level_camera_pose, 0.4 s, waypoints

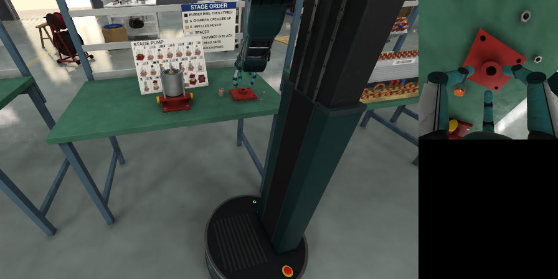R 171 474 1107, 0 100 0, 18 0 -98, 61, tips 0 -39 152, 34 19 152, -34 20 152. Base. Camera 1328, -2 62 79, 100 3 0
R543619527500600500518500402061t500500500i500500500m500500500 B500500500

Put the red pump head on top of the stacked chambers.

R545628526500600501518501402061i500500501
